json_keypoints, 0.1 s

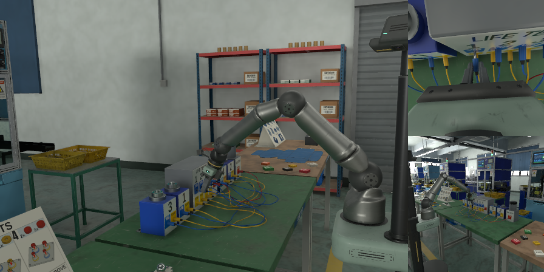R 691 -1 109, 42 -1 -91, -1 -100 0, 12. Base. Camera 52 1442 587, 40 -91 -15, -92 -40 -3
{"arm": {"points": [641.3, -0.6, 218.0, 691.5, 14.7, 108.9, 691.2, -17.3, 108.9]}, "base": [0.0, 0.0, 0.000]}

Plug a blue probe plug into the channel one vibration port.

{"arm": {"points": [653.1, -1.2, 217.8, 704.4, 8.3, 109.2, 704.1, -12.2, 109.3]}, "base": [0.0, -0.1, 0.000]}
